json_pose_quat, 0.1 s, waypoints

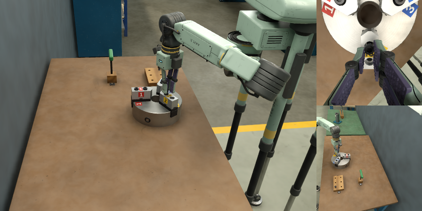R 520 48 966, 0 0 -100, -87 -50 0, 14. Base. Camera 745 1013 1544, -16 -82 -55, -99 16 5
{"arm": {"position": [0.520, 0.048, 0.966], "rotation": [0.000, -0.866, 0.501, 0.000], "gripper": 0.014}, "base": [0.000, 0.000, 0.000]}

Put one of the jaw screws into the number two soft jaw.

{"arm": {"position": [0.520, 0.048, 0.956], "rotation": [-0.002, -0.865, 0.502, -0.002], "gripper": 0.010}}
